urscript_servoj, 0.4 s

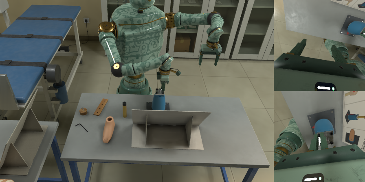R joints 74 9 -67 90 115 -136 -122, 480 -7 903, 0 0 -100, 90 -43 0, 9. L joints 117 44 -97 88 142 -118 58, 541 261 1063, 1 0 -100, -43 -90 0, 85. Torso joints 284. Base. Camera 1544 -666 1868, -71 32 -62, 40 92 1
servoj([1.2997, 0.1558, -1.1707, 1.5635, 2.0097, -2.3754, -2.1278]) # right
rq_move(235) # right
servoj([2.0495, 0.7704, -1.6903, 1.5387, 2.4768, -2.0571, 1.0172]) # left
rq_move(58) # left
set_torso([0.284])
set_base([0.000, 0.000, 0.0000])

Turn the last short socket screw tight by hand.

servoj([1.3986, 0.1916, -1.2973, 1.5675, 2.0029, -2.1953, -1.3265]) # right
rq_move(255) # right
servoj([2.0506, 0.7702, -1.6903, 1.5379, 2.4780, -2.0582, 1.0172]) # left
set_base([0.000, 0.000, 0.0003])
